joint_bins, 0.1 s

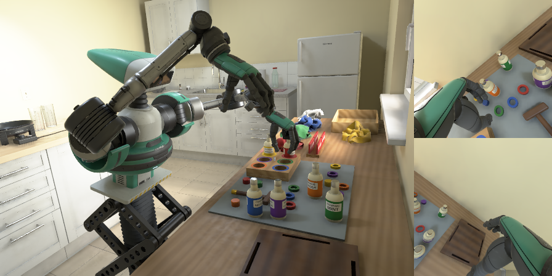R joints 123 38 -69 90 -101 102 -131, 534 -141 380, -1 0 -100, 100 0 -1, 96, tips 15 -12 123, 21 106 124, 4 106 125, -13 107 122, -28 104 102. L joints 107 57 -83 114 68 -78 56, 545 178 173, 1 0 -100, -100 3 -1, 30, tips 15 -24 125, 23 -69 126, 7 -69 126, -10 -40 66, -21 -39 59. Torso joints 205. Base. Camera 789 -793 509, -48 84 -27, 88 47 -8

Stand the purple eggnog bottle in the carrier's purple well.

128 128 128 128 128 128 128 255 128 128 128 128 128 128 128 128 128 128 128 128 128 128 128 126 114 129 122 126 128 132 81 128 128 128 128 128 128 128 128 128 128 128 128 128 128 128 128 128 128 128
